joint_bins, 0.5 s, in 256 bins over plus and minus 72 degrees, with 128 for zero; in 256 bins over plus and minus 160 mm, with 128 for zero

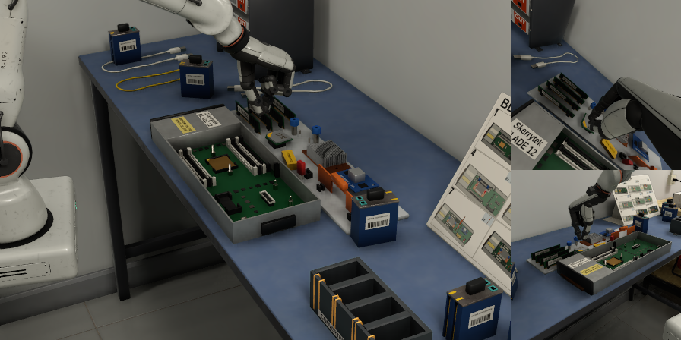R joints -18 8 111 -2 27 -14, 624 213 980, 1 0 -100, 93 36 1, 0, tips 21 57 176, 27 74 179, 9 62 98, -14 58 87, -30 56 79. Torso joints 472. Base. Camera 286 -1494 1805, 16 86 -49, 98 -19 -2

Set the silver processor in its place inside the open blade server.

132 133 124 136 126 118 9 128 119 129 126 138 128 128 128 133 128 126 133 128 127 132 128 128 128 128
